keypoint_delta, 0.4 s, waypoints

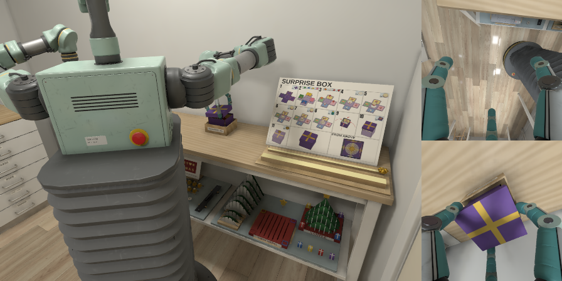R 23 414 1176, 16 99 5, -1 -5 100, 105, tips 0 -65 147, 51 24 147, -53 29 147. L -565 286 1044, 0 100 0, 100 0 9, 142, tips 0 82 147, 71 -41 147, -71 -41 147. Base. Camera 1342, -2 44 90, 100 4 0

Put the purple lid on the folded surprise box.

R502511505499499514500501485t499511501i496495500m510489500 L499501501 B500501501
